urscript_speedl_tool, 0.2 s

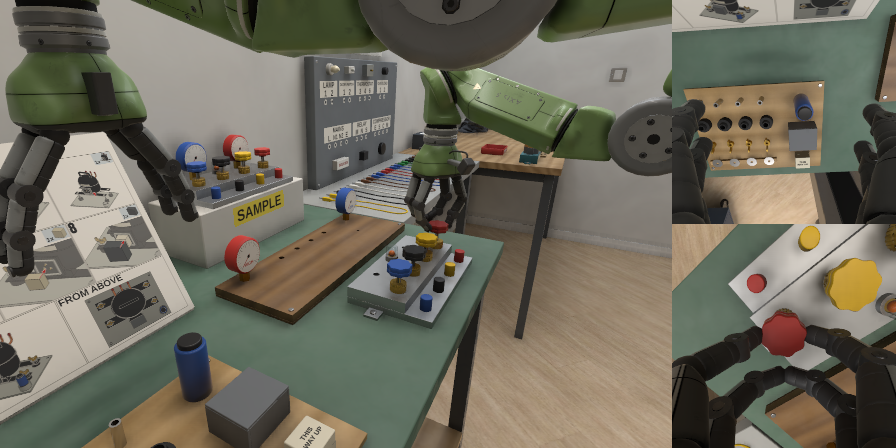R 188 261 712, 0 100 0, -92 0 -40, 31, tips 18 -23 146, 18 24 146, -18 6 140, -18 -5 141. L -214 130 340, 0 100 0, 59 0 81, 126, tips 18 74 147, 18 -74 147, -18 -74 147, -18 74 147. Base. Camera 323, 0 35 94, 100 0 0

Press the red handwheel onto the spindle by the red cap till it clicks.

speedl(in_tool([0.001, 0.000, 0.011, 0.00, 0.00, 0.00]), a=5) # right
rq_move(224) # right
set_thumb([0.000, 0.014, -0.010]) # right
set_index([0.000, -0.020, -0.015]) # right
set_middle([0.000, -0.028, -0.017]) # right
set_ring([0.000, 0.030, -0.020]) # right
speedl(in_tool([0.000, 0.000, 0.000, 0.00, 0.00, 0.00]), a=5) # left
rq_move(0) # left
set_thumb([0.000, 0.000, 0.000]) # left
set_index([0.000, 0.000, 0.000]) # left
set_middle([0.000, 0.000, 0.000]) # left
set_ring([0.000, 0.000, 0.000]) # left
set_base([0.000, 0.000, 0.00])
